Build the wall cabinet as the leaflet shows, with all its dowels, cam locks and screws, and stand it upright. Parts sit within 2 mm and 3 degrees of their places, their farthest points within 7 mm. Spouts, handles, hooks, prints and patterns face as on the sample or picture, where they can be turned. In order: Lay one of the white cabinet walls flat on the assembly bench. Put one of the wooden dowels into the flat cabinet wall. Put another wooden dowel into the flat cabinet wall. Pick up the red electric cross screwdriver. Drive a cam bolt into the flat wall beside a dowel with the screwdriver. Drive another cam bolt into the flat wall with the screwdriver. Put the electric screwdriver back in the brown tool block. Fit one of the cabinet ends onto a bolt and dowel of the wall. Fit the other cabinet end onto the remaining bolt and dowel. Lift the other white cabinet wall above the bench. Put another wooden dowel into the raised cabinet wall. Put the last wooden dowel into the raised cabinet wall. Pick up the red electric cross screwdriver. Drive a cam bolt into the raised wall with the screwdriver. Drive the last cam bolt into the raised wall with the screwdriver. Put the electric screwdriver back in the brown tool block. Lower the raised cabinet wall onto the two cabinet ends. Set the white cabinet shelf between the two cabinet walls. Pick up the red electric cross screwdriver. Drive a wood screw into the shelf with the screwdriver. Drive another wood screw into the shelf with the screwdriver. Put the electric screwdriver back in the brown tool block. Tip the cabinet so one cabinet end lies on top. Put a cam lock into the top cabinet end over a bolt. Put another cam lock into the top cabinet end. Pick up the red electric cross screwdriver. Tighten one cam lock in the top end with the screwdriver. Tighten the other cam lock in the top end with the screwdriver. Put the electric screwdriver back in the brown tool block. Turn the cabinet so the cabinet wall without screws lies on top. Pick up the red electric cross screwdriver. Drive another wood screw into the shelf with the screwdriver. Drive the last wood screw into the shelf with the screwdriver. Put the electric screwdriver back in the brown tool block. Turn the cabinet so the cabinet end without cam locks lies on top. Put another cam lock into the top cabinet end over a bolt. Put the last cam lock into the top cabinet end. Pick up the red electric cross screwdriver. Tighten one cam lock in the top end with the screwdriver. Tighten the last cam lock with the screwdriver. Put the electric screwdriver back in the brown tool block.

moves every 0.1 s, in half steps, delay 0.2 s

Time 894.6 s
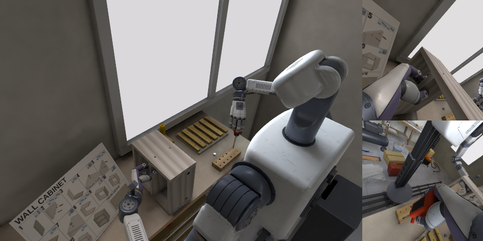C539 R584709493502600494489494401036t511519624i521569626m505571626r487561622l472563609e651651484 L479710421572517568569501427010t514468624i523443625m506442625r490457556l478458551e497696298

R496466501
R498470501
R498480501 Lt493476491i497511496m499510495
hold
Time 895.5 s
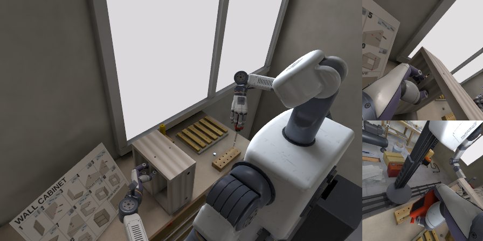C539 R584701493502600494489494401036t511519624i521569626m505571626r487561622l472563609e652648484 L479710421572517568569500427010t514468624i525443625m506443624r490457556l478458551e497696298

R428448454500512500500e473498512 Lt495476490i497512495
R418442446500514500500e465502514
R413438442500516500500e460502515
R414438444498516501500e453502516
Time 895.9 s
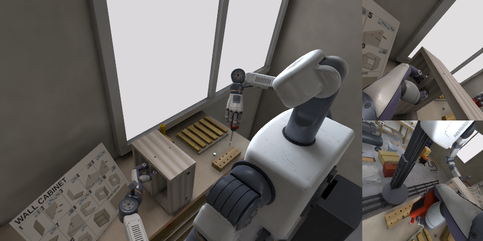C539 R574694486502600494483494402036t511519624i521569626m505571626r487561622l472563609e649648486 L479710421572517568569500427010t514468624i525443625m506443624r490457556l478458551e497696298

R414436444498516501500e446500516
R414436444500516500500e439496517
R413436442500516500500
R416440443500516500500
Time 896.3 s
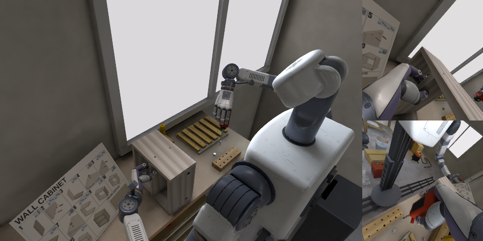C539 R558682475501600493472494404036t511519624i521569626m505571626r487561622l472563609e640648489 L479710421572517568569500427010t514468624i525443625m506443624r490457556l478458551e497696298

R414440444498516501500
R414438444498516501500
R414438444498516501500
R416438443500516500500e419472505
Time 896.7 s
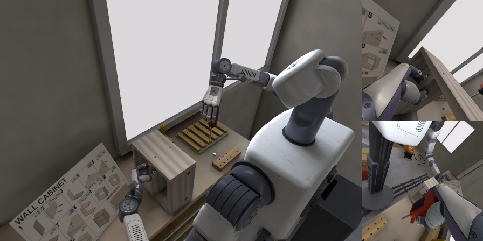C539 R541670463501600493462494408036t511519624i521569626m505571626r487561622l472563609e626647492 L479710421572517568569500427010t514468624i525443625m506443624r490457556l478458551e497696298

R416438443500516500500
R414438444500516500500
R413438442498516501500 Lt496476491i497513495
R414438444498514501500
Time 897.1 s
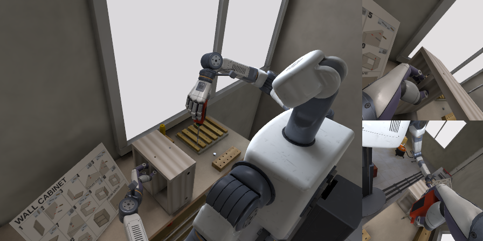C539 R525658452500600493452494412036t511519624i521569626m505571626r487561622l472563609e609642493 L479710421572517568569500427010t514468624i525443625m506443624r490457556l478458551e497696298

R416438443500514503500
R416438443501516502500e418448477
R414438444501516502500e418446470
R414438444500516500500e421442464
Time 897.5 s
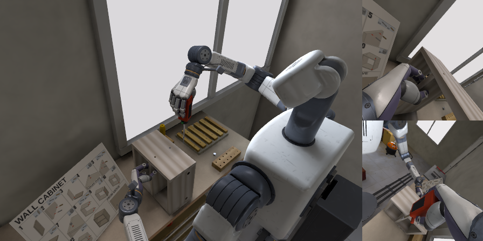C539 R509646440499600493444494417036t511519624i521569626m505571626r487561622l472563609e591636490 L479710421572517568569500427010t514468624i525443625m506443624r490457556l478458551e497696298

R413442442498516501500
R416458443498518501500
R425506451500518500500
R438552460501516502500
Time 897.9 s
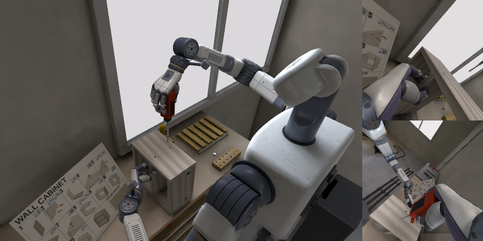C539 R492634429498600493435494424036t511519624i521569626m505571626r487561622l472563609e575625483 L479710421572517568569500427010t514468624i525443625m506443624r490457556l478458551e497695298

R461572478501512502500
R481560490t505534490
R494534499498502501500
hold
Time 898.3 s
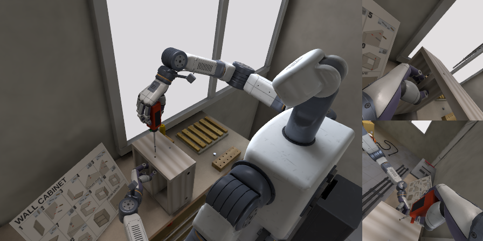C539 R481644421497600494428494431036t511519624i521569626m505571626r487561622l472563609e566627477 L479710421572517568569500427010t514468624i525443625m506443624r490457556l478458551e497696298

hold
Lt497476490
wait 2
R498500501
R500500503
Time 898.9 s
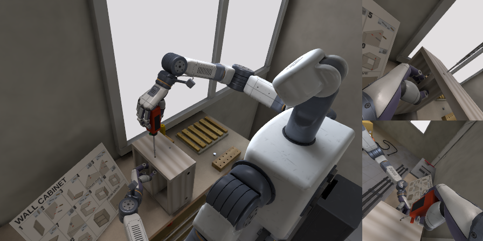C539 R481645421497600493428493431036t512519624i521569626m505571626r487561622l472563609e566628477 L479710421572517568569500427010t515468624i525443625m506443624r490457556l478458551e497696298

hold
hold
hold
R497504503
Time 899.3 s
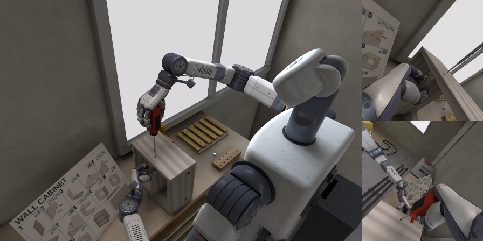C539 R482646422497600493428493431036t512519624i521569626m505571626r487561622l472563609e567628477 L479710421572517568569500427010t515468624i525443625m506443624r490457556l478458551e497696298

R498508504
R498510504 Lt498476491i496514494
R497508503
hold
R497504500t503535489i499478493
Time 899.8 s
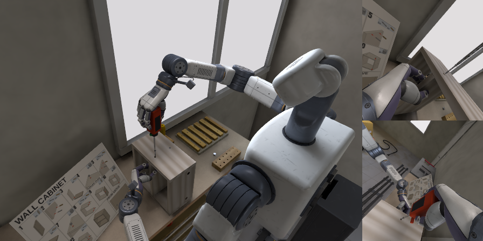C539 R482647422497600493428493431036t512519624i521569626m505571626r487561622l472563609e567629478 L479710421572517568569500427010t515468624i524443625m506443624r490457556l478458551e497696298

R498504501
R498504501
R497504503
Re501494502
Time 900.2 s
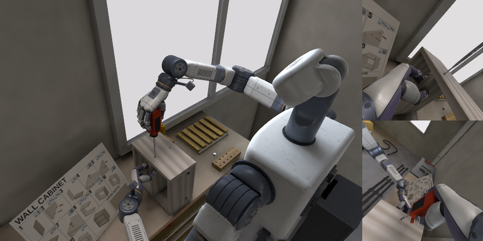C539 R482648422497600493428493431036t512519624i521569626m505571626r487561622l472563609e567630478 L479710421572517568569501427010t515468624i524443625m506443624r490457556l478458551e497696298

hold
hold
R498498501
hold
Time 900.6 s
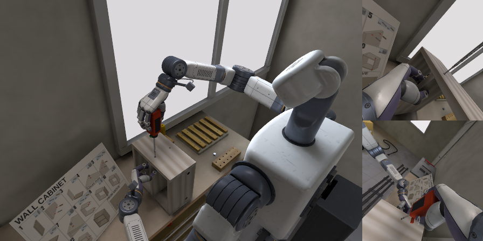C539 R481649422497600493428493431036t512519624i521569626m505571626r487561622l472563609e567629478 L479710421572517568569501427010t515468624i524443625m506443624r490457556l478458551e497696298

hold
R497506503
R498510504
R498514504
R500512503
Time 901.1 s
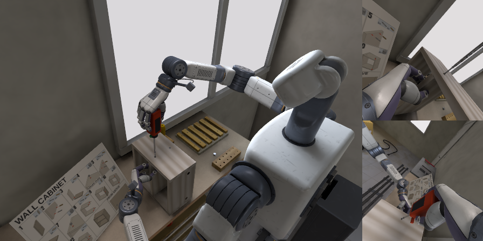C539 R482649422497600493428493431036t512519624i521569626m505571626r487561622l472563609e567629478 L479710421572517568569501427010t515468624i524443625m506443624r490457556l478458551e497696298

R500510503
R498508504
R497506503
R497506503
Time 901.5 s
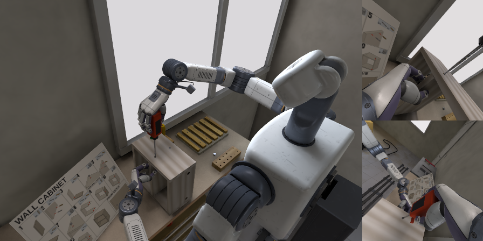C539 R482652422497600493428493431036t512519624i521569626m505571626r487561622l472563609e568631478 L479710421572517568569501427010t515468624i524443625m506443624r490457556l478458551e497696298

R498506501
R498508501
R498508501
R497510503
